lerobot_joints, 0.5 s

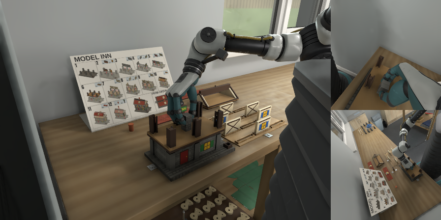R joints -7 46 110 79 -72 -33, 348 -295 115, -19 19 -96, 66 75 2, 18, tips 15 29 124, 24 62 126, 6 63 125, -10 42 56, -22 42 51. Torso joints 463. Base. Camera 243 283 400, 26 -88 -40, -96 -27 -2
{"j1.pos": -7.4, "j2.pos": 46.4, "j3.pos": 109.8, "j4.pos": 79.5, "j5.pos": -72.4, "j6.pos": -32.6, "grip.pos": 19, "thumb_x.pos": 15.0, "thumb_y.pos": 29.4, "thumb_z.pos": 124.2, "index_x.pos": 23.6, "index_y.pos": 62.0, "index_z.pos": 125.8, "middle_x.pos": 6.2, "middle_y.pos": 62.8, "middle_z.pos": 125.2, "ring_x.pos": -10.1, "ring_y.pos": 42.5, "ring_z.pos": 56.1, "little_x.pos": -21.8, "little_y.pos": 41.5, "little_z.pos": 51.4, "t1.pos": 462.8, "forward.pos": 0.0, "left.pos": 0.0, "turn_left.pos": 0.0}

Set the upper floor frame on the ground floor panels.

{"j1.pos": -6.8, "j2.pos": 44.1, "j3.pos": 107.3, "j4.pos": 78.5, "j5.pos": -72.7, "j6.pos": -34.5, "grip.pos": 4, "thumb_x.pos": 16.1, "thumb_y.pos": 38.7, "thumb_z.pos": 121.9, "index_x.pos": 22.8, "index_y.pos": 56.4, "index_z.pos": 124.3, "middle_x.pos": 6.0, "middle_y.pos": 59.7, "middle_z.pos": 123.6, "ring_x.pos": -10.6, "ring_y.pos": 42.0, "ring_z.pos": 56.5, "little_x.pos": -21.1, "little_y.pos": 40.7, "little_z.pos": 52.2, "t1.pos": 462.8, "forward.pos": 0.1, "left.pos": 0.0, "turn_left.pos": 0.0}
